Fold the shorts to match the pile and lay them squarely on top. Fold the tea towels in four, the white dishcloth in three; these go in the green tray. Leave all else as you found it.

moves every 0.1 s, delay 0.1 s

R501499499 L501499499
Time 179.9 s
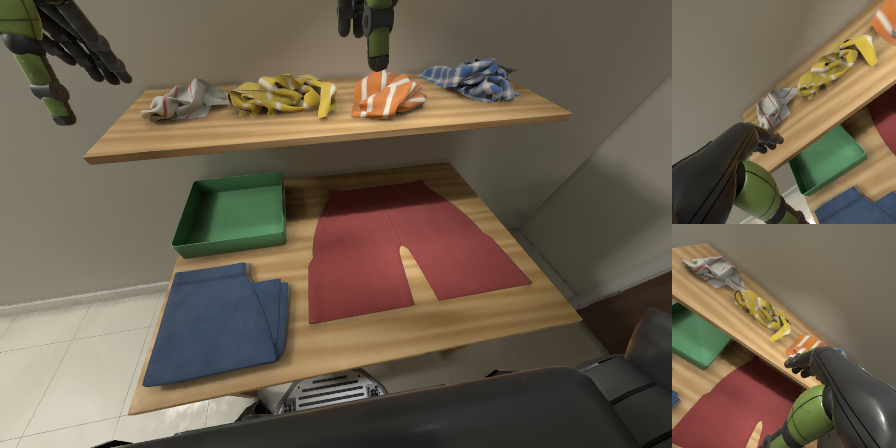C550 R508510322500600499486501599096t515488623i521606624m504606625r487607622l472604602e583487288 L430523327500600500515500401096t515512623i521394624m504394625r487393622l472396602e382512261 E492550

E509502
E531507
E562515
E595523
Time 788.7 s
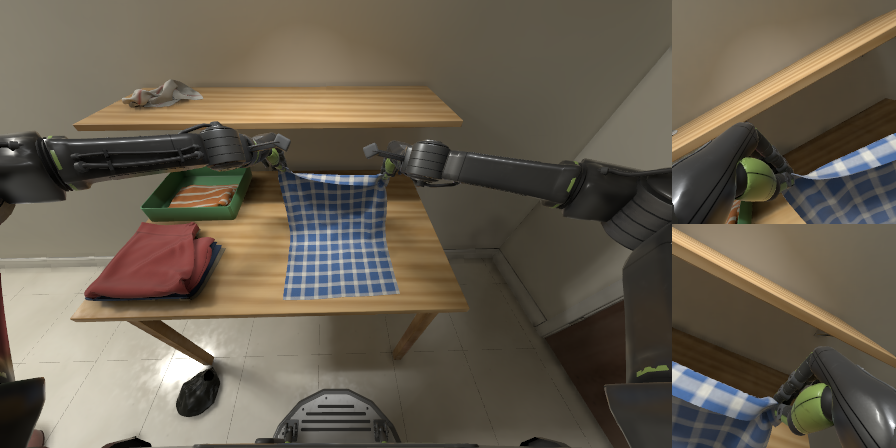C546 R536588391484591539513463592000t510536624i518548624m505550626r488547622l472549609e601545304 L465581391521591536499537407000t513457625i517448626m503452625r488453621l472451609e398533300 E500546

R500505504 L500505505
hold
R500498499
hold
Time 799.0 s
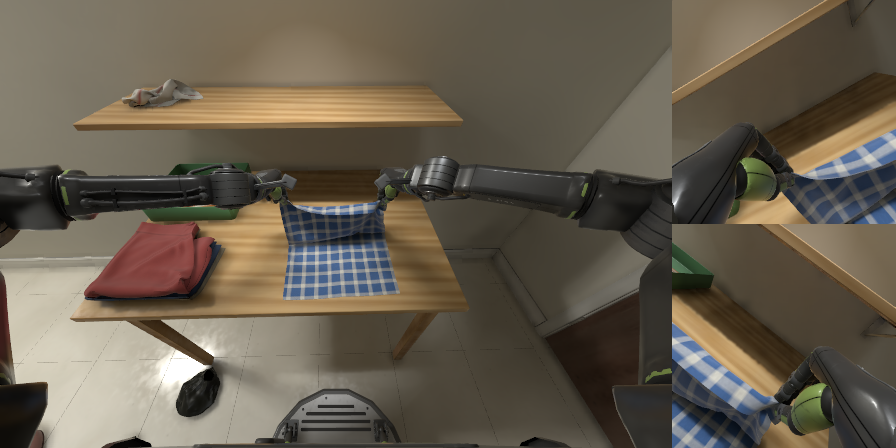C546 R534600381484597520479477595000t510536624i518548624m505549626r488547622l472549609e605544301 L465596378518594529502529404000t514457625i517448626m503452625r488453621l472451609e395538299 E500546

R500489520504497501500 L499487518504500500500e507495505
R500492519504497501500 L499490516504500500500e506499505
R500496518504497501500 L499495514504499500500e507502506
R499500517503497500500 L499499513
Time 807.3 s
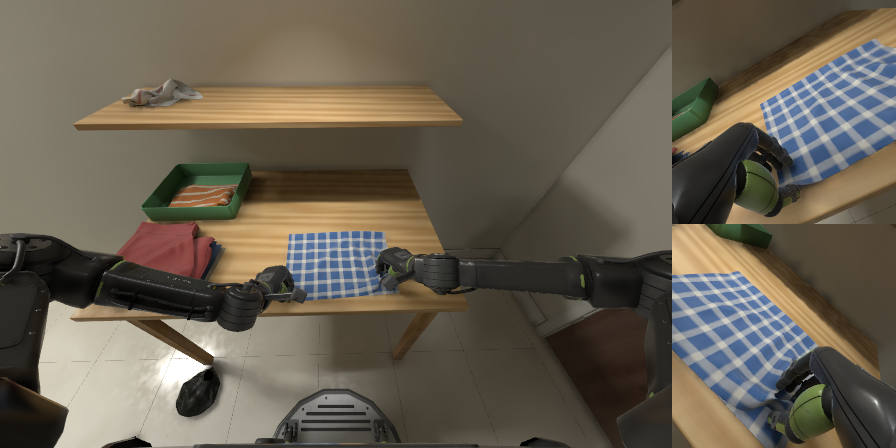C546 R537642340489599503466493594049t515514625i520578626m504578627r486580623l471583610e616566289 L468641330517598510507509401048t515485625i522423627m504419627r486421623l471418611e392564297 E500546

R501500497t500495499m500506498r501505499l501505499 L500500496t500507499i499492498r501494498l501495498
R501499496 L500500496i500498500m500498500
R501499496r500502500 L500499496t500499500
R501500496r500501500 L500499497
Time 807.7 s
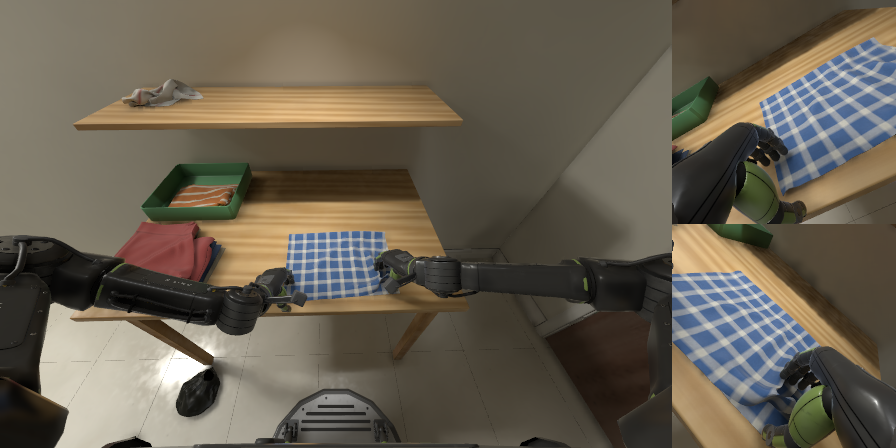C546 R537642339489599503466493594060t515509624i521584625m504584625r487584622l472588609e616566288 L468642328517598510507509401061t515491624i521415625m504416625r487415622l472413609e392565296 E500546

R501499496 L500499497
R501499496 L500499496
R501499496 L500499496
R501500496 L500500496
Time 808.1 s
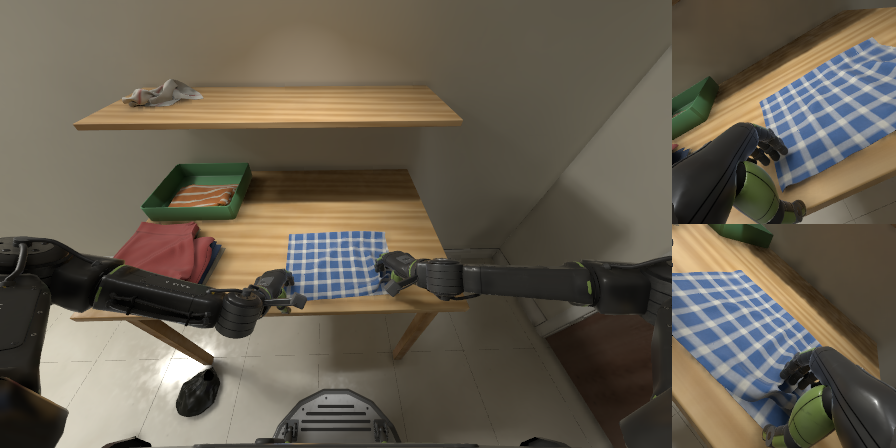C546 R538642338489599503466493594060t515509624i521584625m504584625r487585622l472588609e617566287 L468642327517598510507509401060t515491624i521415625m504415625r487415621l472413609e392565296 E500546

R501500496 L500500496
R501499496
L500499498
hold
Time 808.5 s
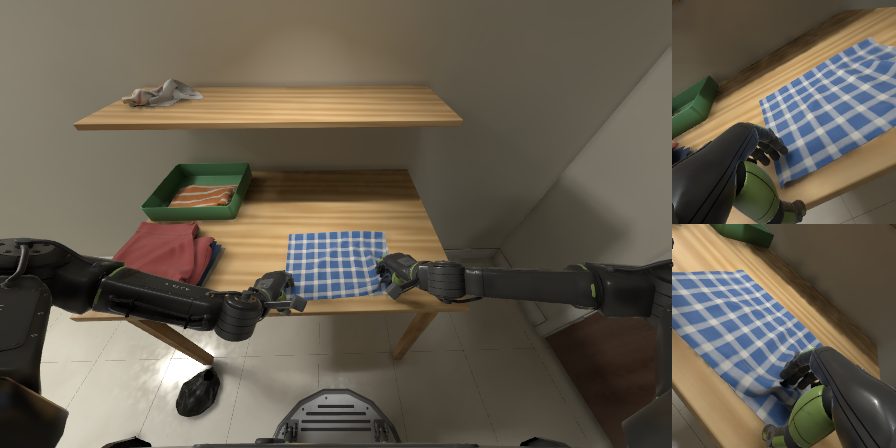C546 R538642337489599504466493594060t515509624i521584625m504584625r487585622l472588609e618566287 L468642326517598510507509401060t515491624i521415625m504415625r487415621l472413609e392566296 E500546

hold
hold
R500489499500504500500 L500489499499503501500
R500479499499507501500e501489501 L500479499499506500500e493480498
R500477499498508501500 L500477500499507500500
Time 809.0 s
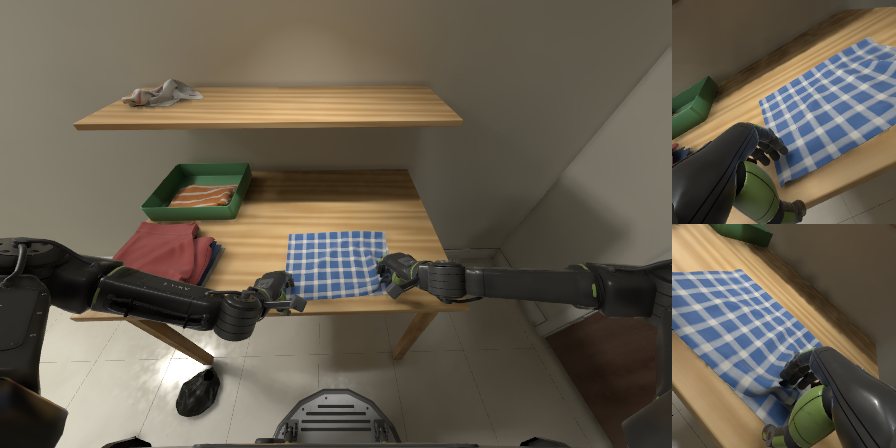C546 R538640336489599504470493595060t515509624i521584625m504584625r487585622l472588609e618564287 L468639326517598509504508400060t515491624i521415625m504415625r487415621l472413609e390561295 E500546

R500480499499509501500 L499480500499507500500
R500483499499510501500 L499483500499508500500
R500483499499511501500 L499483501499509500500
R500483499500512501500 L499483503499509500500
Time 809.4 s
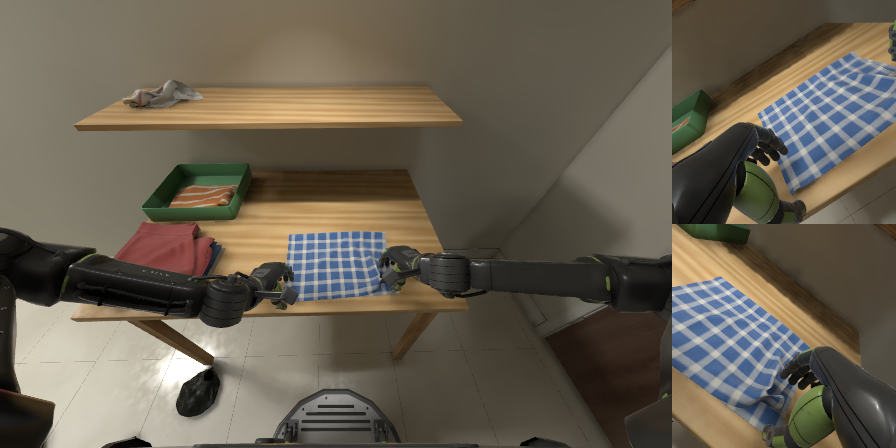C546 R538632337488599503484495599060t515509624i521584625m504584625r487585622l472588609e618562288 L468631326517598505492507401060t515491624i521415625m504415625r487415621l472413609e387554292 E500546

R500483499500513501500 L498483504500510500500
R500484499500514501500 L498484505500510500500
R500485500500514501500 L497486506499510500500
R500486500499513501500 L497487508499510500500
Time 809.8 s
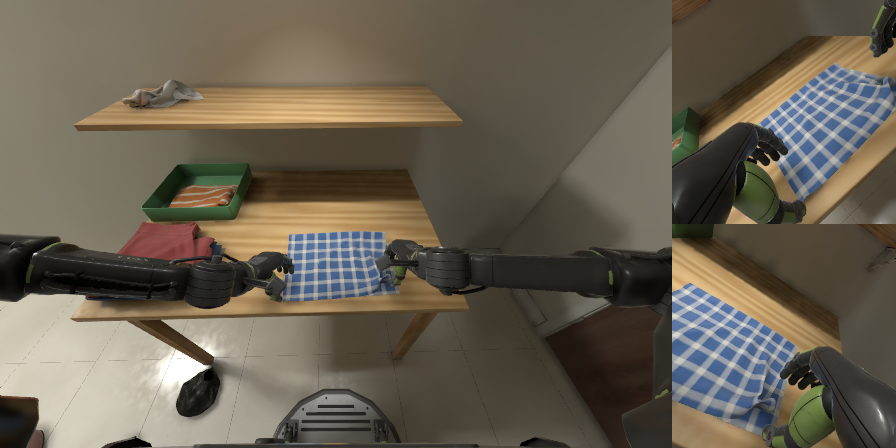C546 R539625337487599506505495600060t515509624i521584625m504584625r487585622l472588609e616562290 L468624329518598501477506403060t515491624i521415625m504415625r487415621l472413609e383548289 E500546

R501488500499513500500 L497488509500510500500e494490492
R501490499500513500500 L497490509500510500500e495494493
R501491500500512501500 L496491509499509500500e497494495
R500494500500511501500 L496493509499508500500e497495496
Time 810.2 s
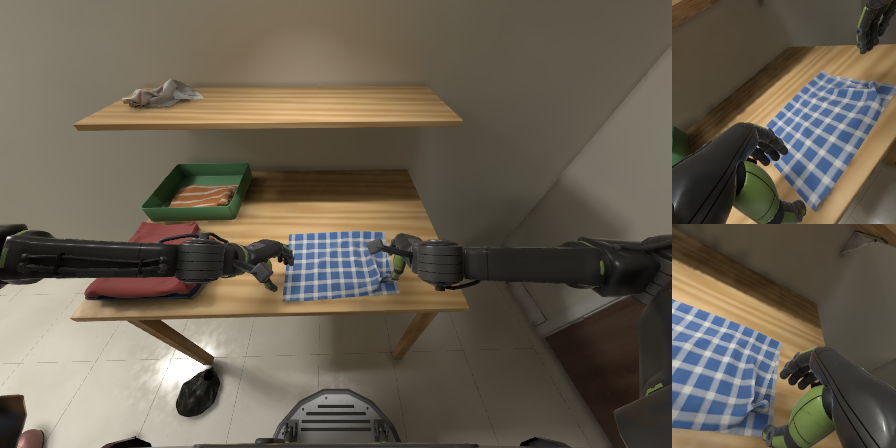C546 R539620337487599508525495597060t515509624i521584625m504584625r487585622l472588609e613561294 L466620333517598498462504408060t515491624i521415625m504415625r487415621l472413609e382544286 E500546

R501496500500510501500 L497495509500508500500e500496499
R501497500499510501500 L497497509500508500500e500496500
R501498500499509500500 L497498508500507500500e501496501
R500499499500505500500 L498498505
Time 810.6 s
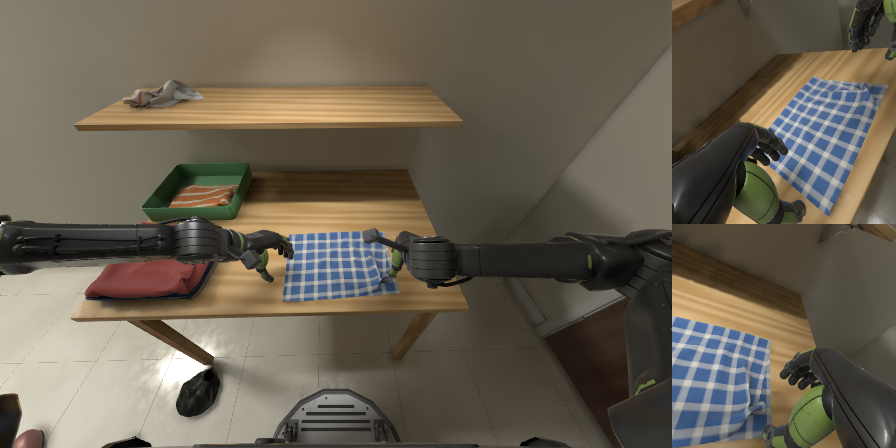C546 R539619337487599509540497591060t515509624i521584625m504584625r487585622l472588609e610562297 L464618337517598494451503413060t515491624i521415625m504415625r487415621l472413609e382542285 E500546

L500498501
hold
R501499499
hold
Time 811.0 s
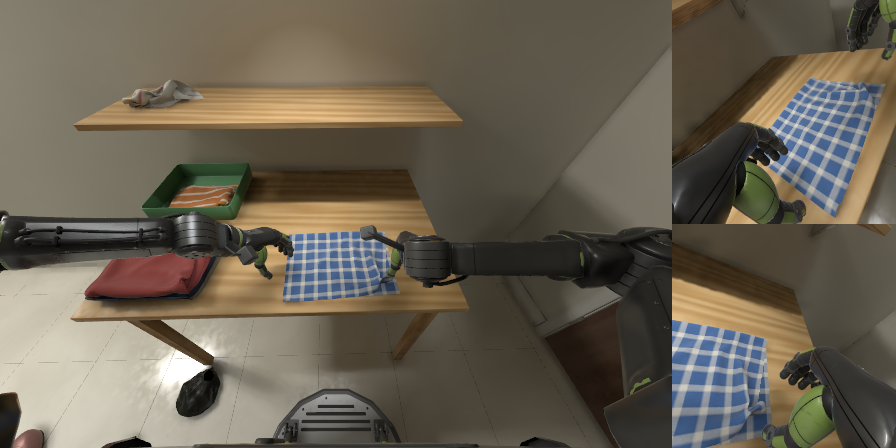C546 R539618337487599510543496590060t515509624i521584625m504584625r487585622l472588609e609562297 L464618338517598494450504414060t515491624i521415625m504415625r487415621l472413609e382542285 E500546

hold
R502503500501500499500
R504508501503500498500
R504511502503500498500
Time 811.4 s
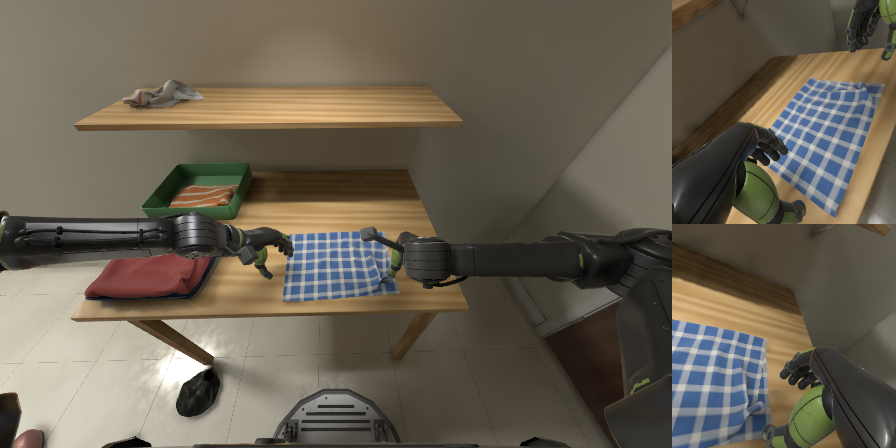C546 R540620338489599512543494590060t515509624i521584625m504584625r487585622l472588609e610563297 L464618338517598494450504414060t515491624i521415625m504415625r487415621l472413609e382542285 E500546

R504511502503500498500
R504512502504500497500
R503513502504501497500
R503513503504501497500
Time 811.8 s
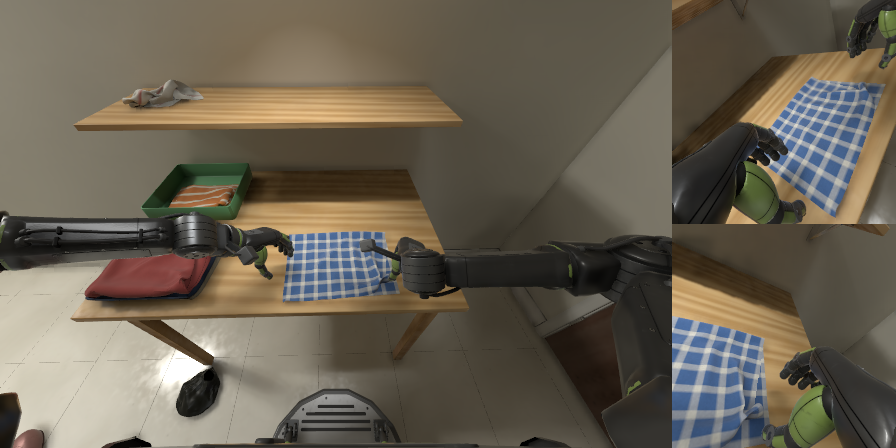C546 R542626339493598517543488590060t515509624i521584625m504584625r487585622l472588609e608566297 L464618338517598494450504414060t515491624i521415625m504415625r487415621l472413609e382542285 E500546

R504514503504500497500
R503515503504500498500
R503516504503500498500e497505502
R503517504e494497506
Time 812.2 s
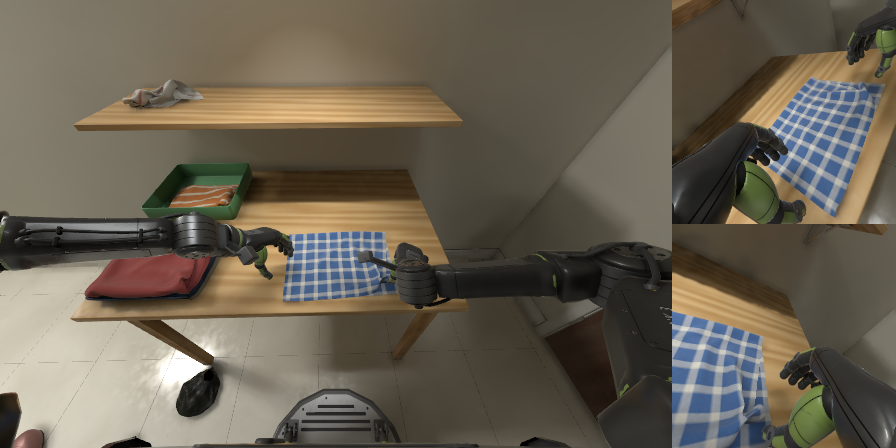C546 R543633341497598522542482589060t515509624i521584625m504584625r487585622l472588609e607570297 L464618338517598494450504414060t515491624i521415625m504415625r487415621l472413609e382542285 E500546

R503517505e492491509
R502514506e493492508
R502508506e494494506
R501503507e496497504
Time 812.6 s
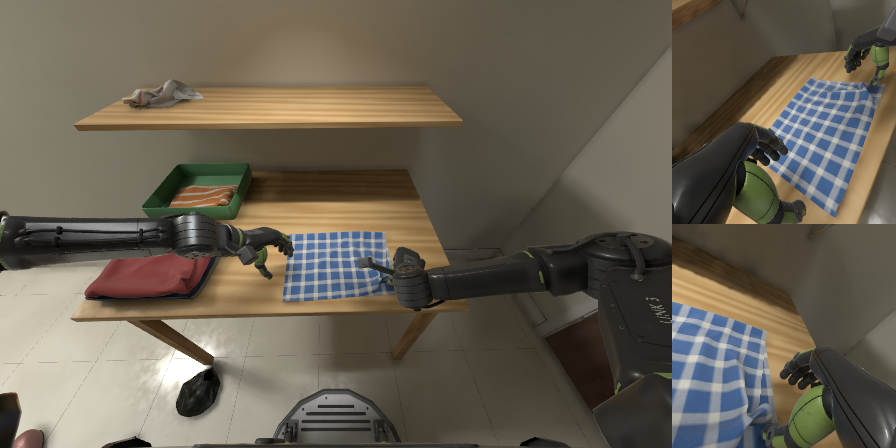C546 R544640344497597522542481589060t515509624i521584625m504584625r487585622l472588609e604566300 L464618338517598494450504414060t515491624i521415625m504415625r487415621l472413609e382542285 E500546

R500500509
R500499511
R500498513
R500498514
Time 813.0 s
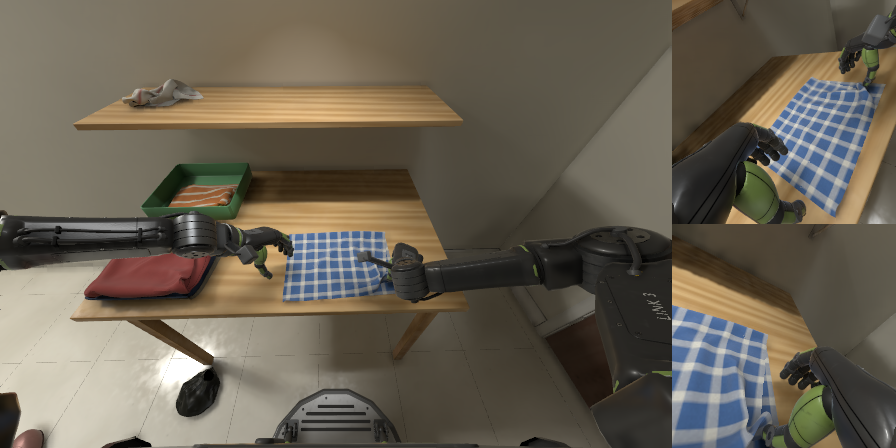C546 R544640349497597522542481589060t515509624i521584625m504584625r487585622l472588609e603566302 L464618338517598494450504414060t515491624i521415625m504415625r487415621l472413609e382542285 E500546

R499499513
R499499507
hold
hold
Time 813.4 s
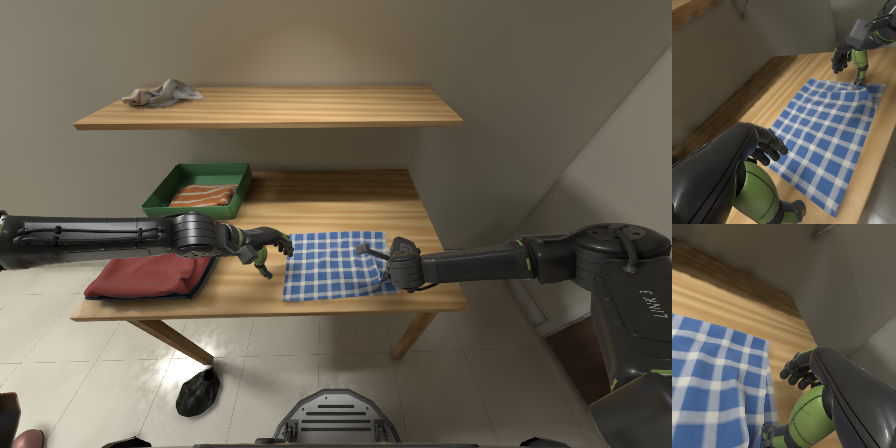C546 R544640353497597522542481589060t515509624i521584625m504584625r487585622l472588609e602565302 L464618338517598494450504414060t515491624i521415625m504415625r487415621l472413609e382542285 E500546

R501499499
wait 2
R500500499
R500502497
R500504496
R501503496
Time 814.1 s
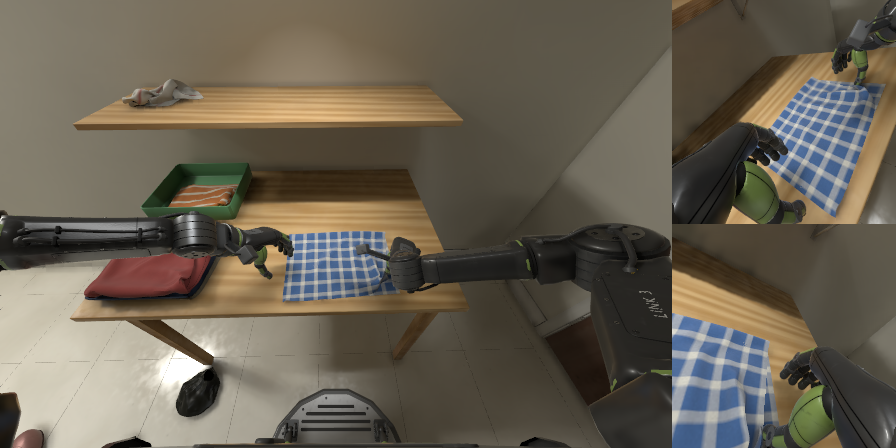C546 R544641353497597522542481589060t515509624i521584625m504584625r487585622l472588609e602566302 L464618338517598494450504414060t515491624i521415625m504415625r487415621l472413609e382542285 E500546

R501502495
R501501494
R502500494
R503500494
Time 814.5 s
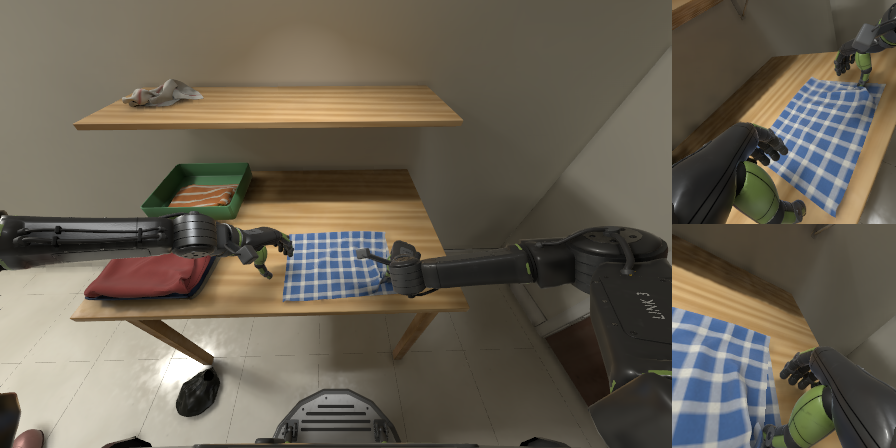C546 R544642351497597522542481589060t515509624i521584625m504584625r487585622l472588609e603567302 L464618338517598494450504414060t515491624i521415625m504415625r487415621l472413609e382542285 E500546

R503500494
R503500494
R503499494e501496500
R503499495e500494501
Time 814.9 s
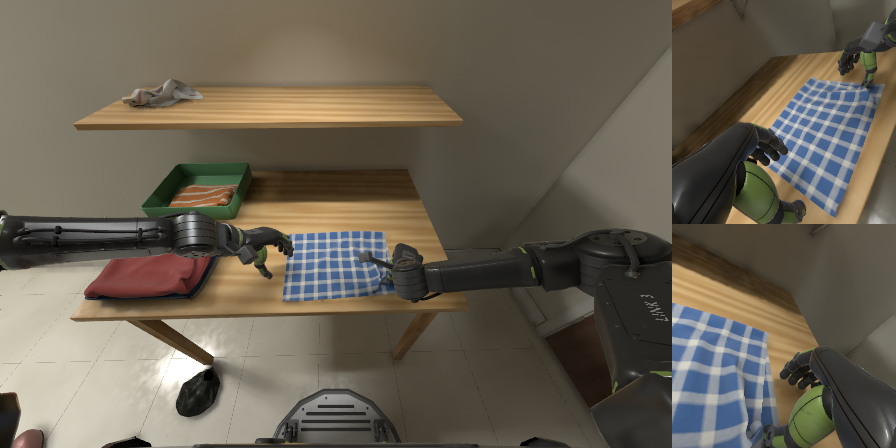C546 R546642348497597522542481589060t515509624i521584625m504584625r487585622l472588609e604566301 L464618338517598494450504414060t515491624i521415625m504415625r487415621l472413609e382542285 E500546

R504499495e501495500
R504499495e501496500
R503499494e500495501
R503499494e499493502
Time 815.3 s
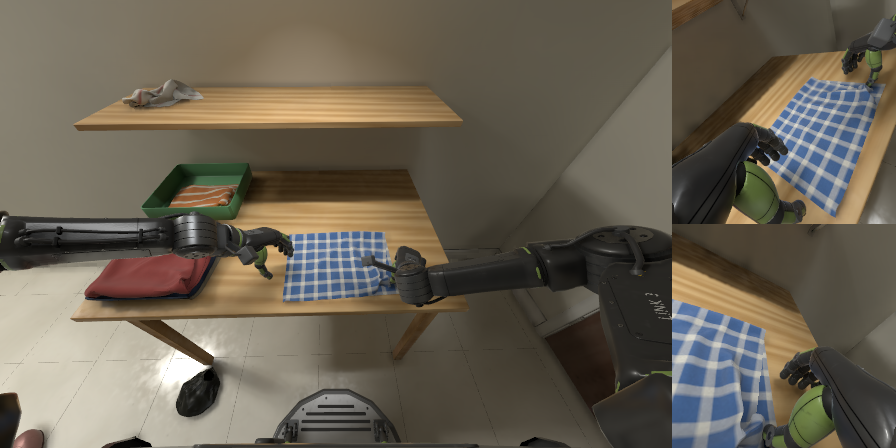C546 R547642346497597522542481589060t515509624i521584625m504584625r487585622l472588609e604564301 L464618338517598494450504414060t515491624i521415625m504415625r487415621l472413609e382542285 E500546

R503499495e499493502
R503499495e499493502
R503499494e499493502
R503499494e499493502
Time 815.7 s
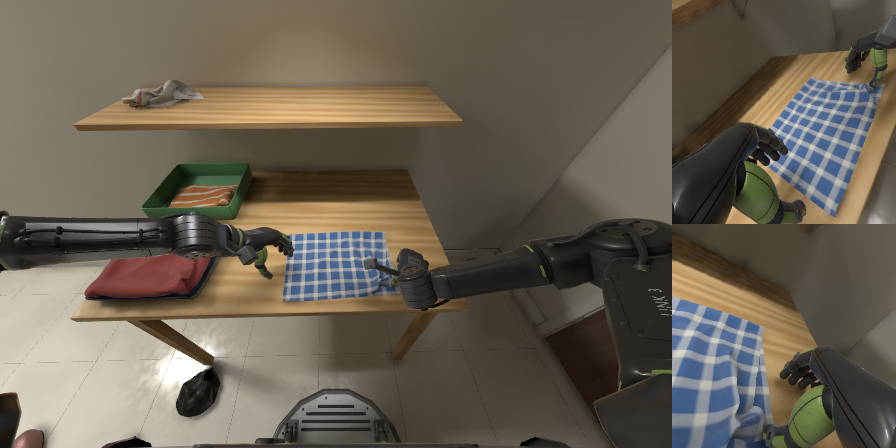C546 R548642344497597522542481589060t515509624i521584625m504584625r487585622l472588609e604561302 L464618338517598494450504414060t515491624i521415625m504415625r487415621l472413609e382542285 E500546

R504499495e498493502
R504499495e498493502
R503500494e499493502
R503499495e497492503
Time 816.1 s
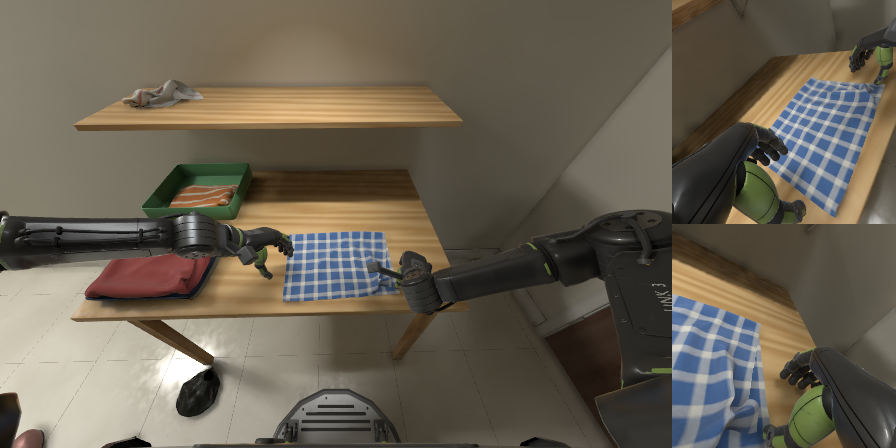C546 R550642342497597522542481589060t515509624i521584625m504584625r487585622l472588609e604558302 L464618338517598494450504414060t515491624i521415625m504415625r487415621l472413609e382542285 E500546

R504498495e498492502
R504497495
R503496496
R502495496
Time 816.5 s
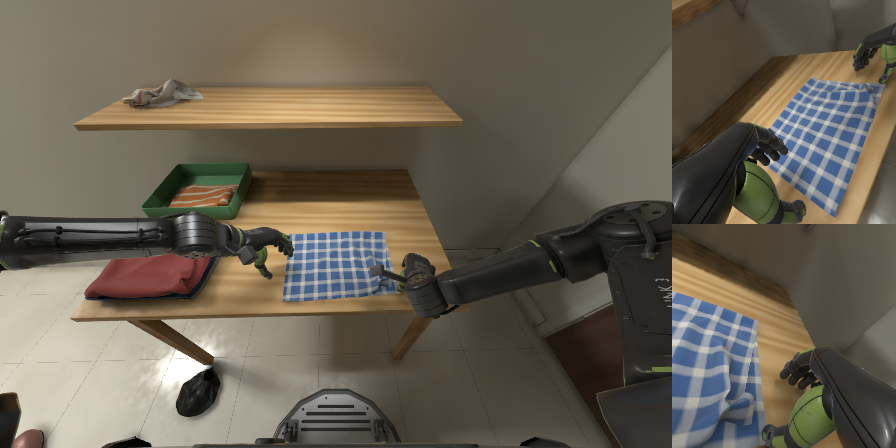C546 R551642340497597522542481589060t515509624i521584625m504584625r487585622l472588609e604555302 L464618338517598494450504414060t515491624i521415625m504415625r487415621l472413609e382542285 E500546

R502494496
R502494497
R502494498
R502494498
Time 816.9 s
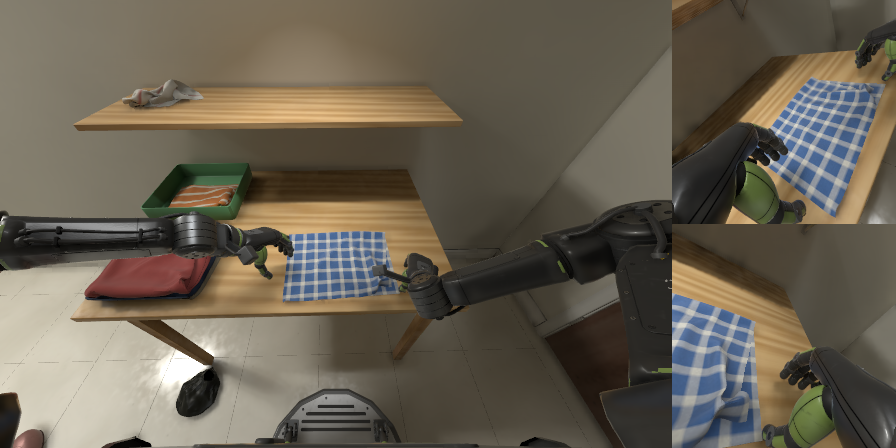C546 R552640339497597522542481589060t515509624i521584625m504584625r487585622l472588609e605554302 L464618338517598494450504414060t515491624i521415625m504415625r487415621l472413609e382542285 E500546

R501494498
R501494498
R501494498
hold
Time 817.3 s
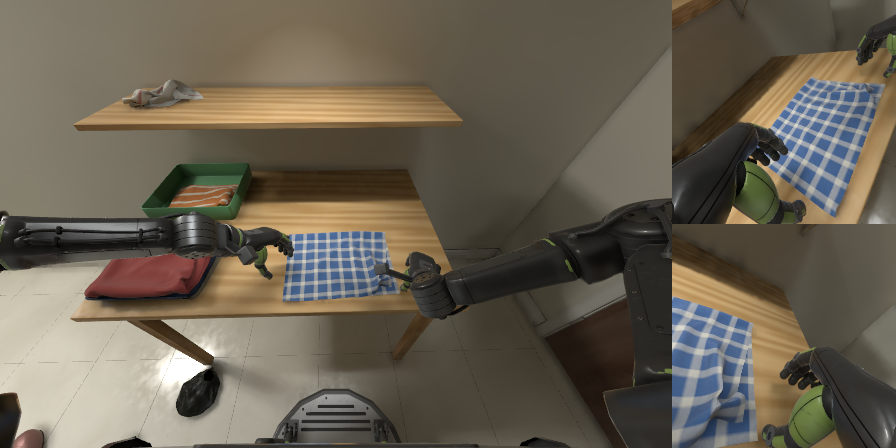C546 R552637339497597522542481589060t515509624i521584625m504584625r487585622l472588609e606553301 L464618338517598494450504414060t515491624i521415625m504415625r487415621l472413609e382542285 E500546

hold
hold
R495487496498504502500
R490475493496509504500
